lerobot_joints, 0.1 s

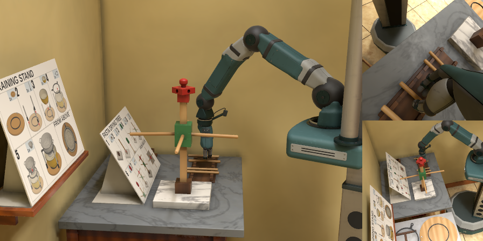R joints 6 53 93 34 -122, 585 -89 68, 27 -54 -80, -36 71 -60, 19, tips 15 30 124, 21 63 125, 5 64 125. Torso joints 695. Base. Camera -419 1698 754, 52 -81 -26, -84 -54 0
{"j1.pos": 5.7, "j2.pos": 52.9, "j3.pos": 92.5, "j4.pos": 34.5, "j5.pos": -122.3, "grip.pos": 20, "thumb_x.pos": 15.3, "thumb_y.pos": 29.6, "thumb_z.pos": 124.0, "index_x.pos": 20.9, "index_y.pos": 63.3, "index_z.pos": 125.0, "middle_x.pos": 4.5, "middle_y.pos": 63.5, "middle_z.pos": 125.0, "t1.pos": 694.9, "forward.pos": 0.0, "left.pos": 0.0, "turn_left.pos": 0.0}

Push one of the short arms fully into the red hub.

{"j1.pos": 6.0, "j2.pos": 53.5, "j3.pos": 92.0, "j4.pos": 34.4, "j5.pos": -123.1, "grip.pos": 20, "thumb_x.pos": 15.2, "thumb_y.pos": 29.5, "thumb_z.pos": 123.9, "index_x.pos": 20.9, "index_y.pos": 63.5, "index_z.pos": 125.1, "middle_x.pos": 4.5, "middle_y.pos": 63.7, "middle_z.pos": 125.1, "t1.pos": 694.9, "forward.pos": -0.2, "left.pos": 0.0, "turn_left.pos": 0.0}
